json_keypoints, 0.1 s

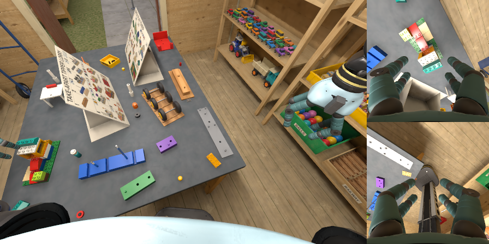R 363 -290 1128, -7 4 -100, -54 -84 0, 46, tips 19 -31 131, 19 31 131, -19 31 131, -19 -31 131. L 298 651 980, 12 1 -99, 28 96 5, 75, tips 18 45 131, 19 -45 131, -19 -45 131, -19 45 131. Base. Head 4 56. Camera 122 6 1464, 56 4 -83, 7 -100 0
{"right": {"points": [370.7, -295.1, 1247.3, 380.4, -262.2, 1127.7, 344.8, -317.6, 1127.7], "thumb": [18.6, -31.2, 130.9], "index": [18.6, 30.9, 131.0], "middle": [-18.6, 30.8, 130.8], "ring": [-18.6, -30.6, 131.2]}, "left": {"points": [284.1, 648.9, 1099.3, 311.4, 696.1, 982.4, 285.4, 605.3, 977.9], "thumb": [18.4, 45.3, 131.4], "index": [18.6, -45.4, 131.2], "middle": [-18.6, -45.3, 130.9], "ring": [-18.6, 45.3, 131.3]}, "base": [0.0, 0.0, 0.000], "head": [0.072, 0.978]}

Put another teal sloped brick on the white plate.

{"right": {"points": [371.2, -294.8, 1247.0, 380.8, -262.0, 1127.4, 345.3, -317.3, 1127.4], "thumb": [18.6, -31.2, 130.6], "index": [18.6, 30.9, 130.9], "middle": [-18.6, 31.0, 130.7], "ring": [-18.6, -30.8, 130.4]}, "left": {"points": [222.2, 642.2, 1075.7, 267.3, 668.1, 957.5, 198.5, 601.6, 955.3], "thumb": [18.4, 45.6, 131.4], "index": [18.6, -45.7, 131.0], "middle": [-18.6, -45.7, 130.8], "ring": [-18.6, 45.9, 131.3]}}
